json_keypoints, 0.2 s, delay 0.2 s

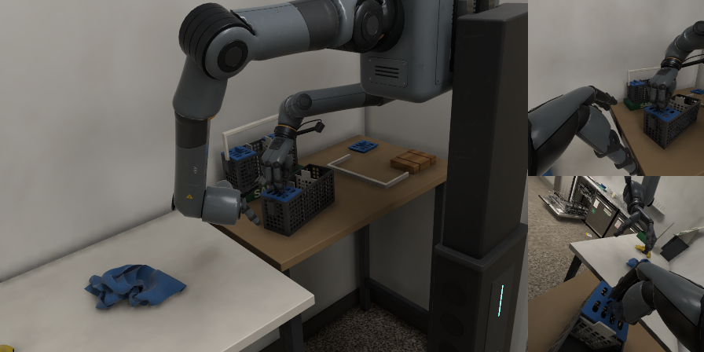R 386 156 130, -5 7 -100, -21 97 7, 0, tips 17 37 122, 24 53 125, 6 53 124, -14 43 56. L 312 348 179, 21 -61 -77, -95 6 -31, 96, tips 17 13 122, 29 -106 123, 6 -107 125, -18 -107 121. Camera -555 944 741, 71 -56 -42, -65 -76 -10
{"right": {"points": [391.6, 148.0, 249.5, 387.7, 146.1, 129.2, 383.4, 165.6, 130.7], "thumb": [17.1, 37.3, 122.4], "index": [24.0, 53.2, 124.5], "middle": [5.6, 52.7, 123.6], "ring": [-13.6, 43.2, 56.1]}, "left": {"points": [286.1, 420.7, 271.0, 256.6, 351.1, 161.2, 366.8, 344.6, 197.0], "thumb": [16.9, 12.7, 121.9], "index": [29.1, -106.0, 123.5], "middle": [5.6, -107.0, 124.6], "ring": [-18.0, -107.0, 121.0]}}

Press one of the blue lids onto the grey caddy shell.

{"right": {"points": [392.4, 147.7, 245.2, 388.0, 145.4, 124.9, 383.7, 164.9, 126.3], "thumb": [22.1, 73.3, 102.4], "index": [22.0, 32.2, 113.5], "middle": [5.6, 35.9, 113.2], "ring": [-13.5, 43.2, 56.0]}, "left": {"points": [287.9, 422.3, 270.1, 258.2, 352.5, 160.5, 368.4, 346.2, 196.0], "thumb": [16.8, 12.6, 122.0], "middle": [5.6, -106.9, 124.6]}}
